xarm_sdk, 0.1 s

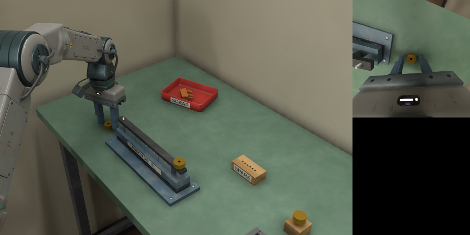R 639 222 23, -1 -1 -100, -7 100 -1, 42. Camera -74 -520 730, 67 47 -57, 57 -82 -2
arm.set_servo_cartesian([638.8, 221.5, 22.8, -179.6, -0.3, -176.1])
arm.set_gripper_position(321)

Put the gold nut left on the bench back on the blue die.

arm.set_servo_cartesian([638.7, 221.4, 15.2, -179.6, -0.3, -176.1])
